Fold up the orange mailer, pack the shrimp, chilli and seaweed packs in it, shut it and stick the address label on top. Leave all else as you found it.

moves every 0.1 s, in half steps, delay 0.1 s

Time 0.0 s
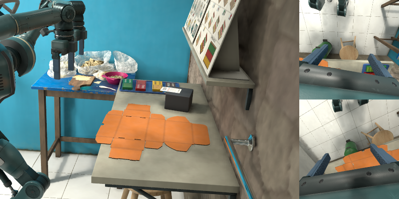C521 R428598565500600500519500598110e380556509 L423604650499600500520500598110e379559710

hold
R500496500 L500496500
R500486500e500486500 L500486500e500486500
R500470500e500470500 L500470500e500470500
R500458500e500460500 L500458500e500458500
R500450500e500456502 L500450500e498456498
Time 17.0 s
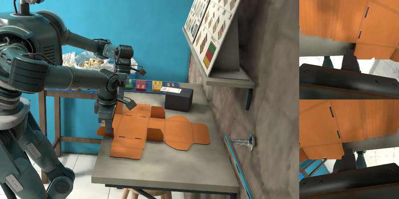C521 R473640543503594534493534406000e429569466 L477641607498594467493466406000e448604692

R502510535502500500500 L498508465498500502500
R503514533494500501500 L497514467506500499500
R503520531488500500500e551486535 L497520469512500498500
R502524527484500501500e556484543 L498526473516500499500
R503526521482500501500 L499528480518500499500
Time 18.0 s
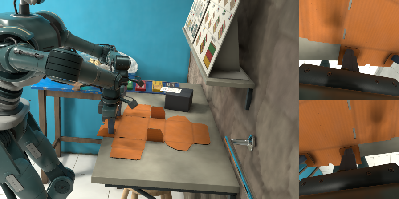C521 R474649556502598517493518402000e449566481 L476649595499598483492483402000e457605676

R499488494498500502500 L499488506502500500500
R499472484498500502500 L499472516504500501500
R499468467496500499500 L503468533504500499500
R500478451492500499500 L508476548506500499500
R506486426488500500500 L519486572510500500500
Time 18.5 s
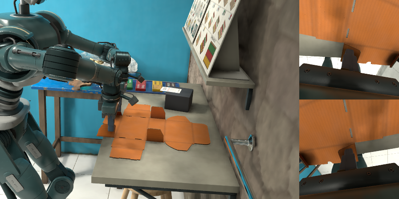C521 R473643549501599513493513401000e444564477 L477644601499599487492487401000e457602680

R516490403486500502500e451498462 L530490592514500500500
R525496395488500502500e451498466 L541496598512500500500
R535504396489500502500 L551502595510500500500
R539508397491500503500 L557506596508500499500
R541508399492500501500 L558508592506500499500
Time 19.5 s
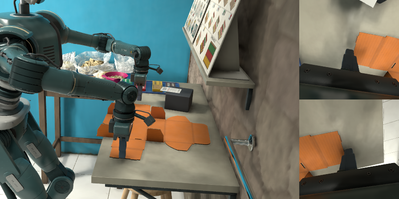C521 R488648508500600500493500400000e430569466 L498648640499600500492500400000e448596696

L502504498
hold
hold
L500500500
hold
R501504504 L501504496
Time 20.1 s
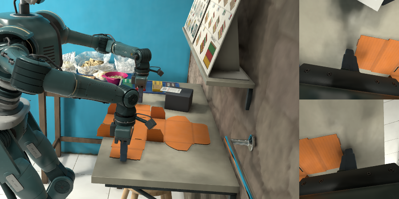C521 R489649508500600500493500400000e430569467 L498649640500600500492500400000e448597696

R504510513 L502510490
R506512515 L500512488
R504508513 L500508488
R502504511 L500504490
hold
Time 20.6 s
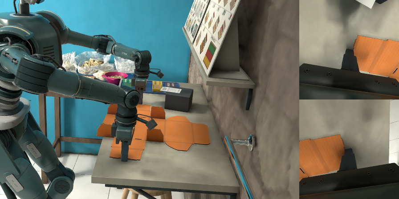C521 R489650510500600499493499400000e433570468 L498651637500600501492501400000e449598694

R501494506 L499494496
R501480506 L499480496
R502484500502500500500 L500482500
R499508492 L500508510
R497522491 L500522510
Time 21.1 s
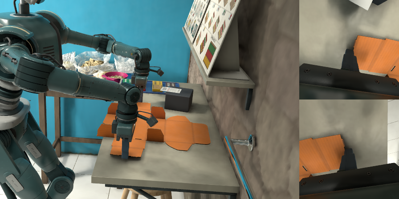C521 R490649510500600500493500400000e432569468 L498650638500600501492501400000e449597695

R499514504 L499514496
R502504512 L498502486
R502502511
R501498506 L501496496
R501488506 L501488496
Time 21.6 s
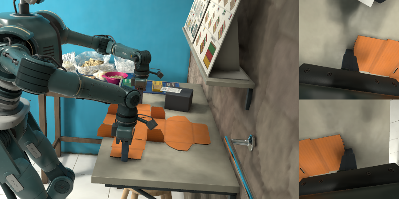C521 R490650510500600499493499400000e433570468 L498651637500600501492501400000e449598694

R501476506504500499500 L501476494496500501500
R500468510508500499500 L500466490492500501500
R502464514514500498500 L498462486486502500500
R501464520523500498500 L499464482478502500500
R502466527529500499500 L498466475471500501500
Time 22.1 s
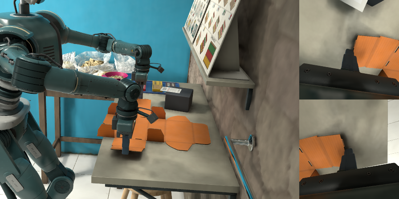C521 R490642512501600509493509401000e429569466 L498643635500600491492491401000e449596696

R503468533531500497500 L497470467467500503500
R504474537533500497500 L496474463467502503500
R504480539531500497500 L496478461469500503500
R504490541527500498500 L496488459473500502500
R503502545520500499500 L497502455479500503500
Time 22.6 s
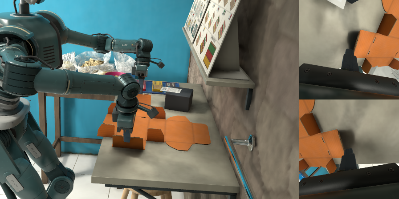C521 R490636522502594535493535407000e426571464 L497637626498594465493465407000e446598698

R502522537512500498500e513504506 L498524463488500502500
R501550520506500499500e513504506 L499550480
R501562506 L499562494
R500556500 L500560500
R500540502 L500544498
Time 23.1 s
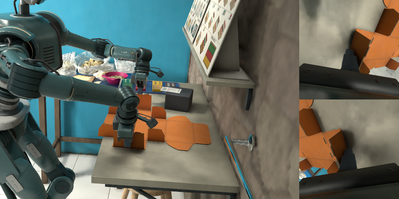C521 R491647526503591541493541409000e429573466 L497648621497592460493460409000e445604696

R501520504 L499520494
R501504506 L499502494
R501496506 L499494492
R500480510 L499478492
R502462512 L500462490
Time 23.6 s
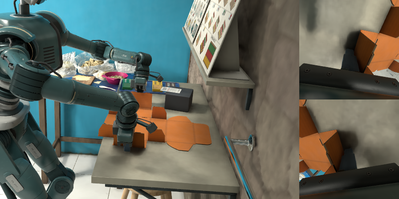C521 R491648528503591540493540409000e430573466 L497648620497591460493460409000e446605696

R503454519 L499452482
R504452527 L499450471
R504452539 L496452461
R504454549 L495456453
R503472533 L497472469
